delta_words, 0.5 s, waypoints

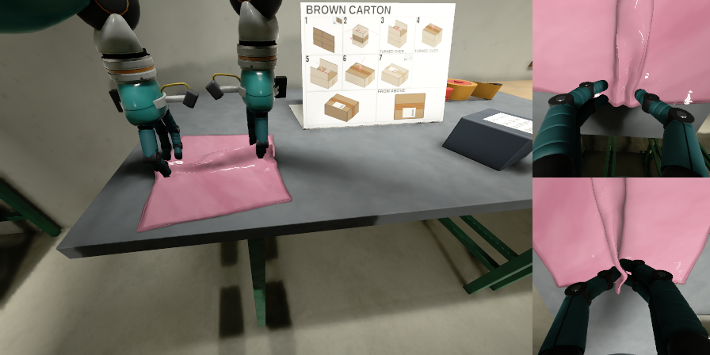R -13 204 330, 0 100 0, -14 0 99, 0, tips 0 -8 145, 12 4 146, -12 4 146. L -193 215 304, -1 100 0, 15 0 -99, 37, tips 0 28 146, 12 -26 147, -12 -26 147. Base. Head -7 40. Camera 236, 0 65 76, 100 0 0

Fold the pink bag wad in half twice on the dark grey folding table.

R up 17t500524486i500481490m500480490 L up 3 open 14t500507500i500493500m500493500 B500500500 E501500
